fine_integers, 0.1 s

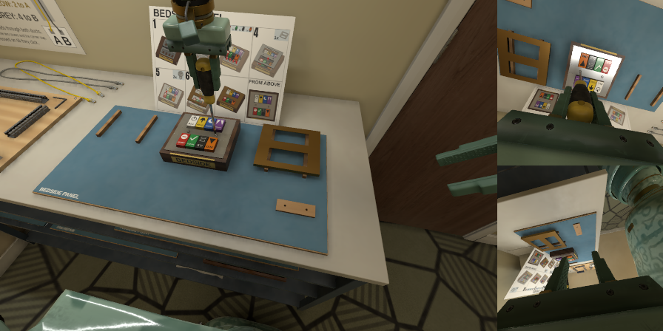R 398 -236 221, 0 71 -71, -100 -1 -1, 44. L 564 194 211, 2 0 -100, -3 100 0, 33. Base. Head 12 52. Camera 157 15 473, 60 13 -79, 21 -98 0
39781,-23636,22062,-17670,17477,7194,4354,56396,19403,21082,-523,31237,-71,3253,0,0,0,2078,9076

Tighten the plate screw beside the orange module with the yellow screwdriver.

39773,-23635,22063,-17671,17478,7191,4354,56335,19460,21228,-7801,30251,-1,2003,1,-12,2,2075,9076
